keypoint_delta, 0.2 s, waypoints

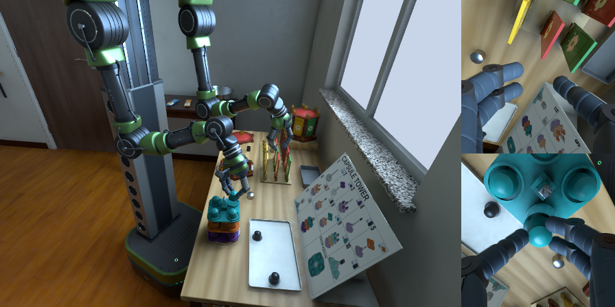R 26 548 631, -1 100 0, -78 -1 63, 17, tips 0 -17 145, 12 16 147, -12 17 147. L 229 519 909, 3 99 -12, 96 1 27, 30, tips 0 24 146, 12 -23 146, -12 -23 147. Base. Camera 722, 1 53 85, 100 -3 0

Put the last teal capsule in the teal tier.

R500518503487500509510500490t500506498i500496499m500496499 L500500500504500501496500499t500500500i500500500m500500500 B500500500
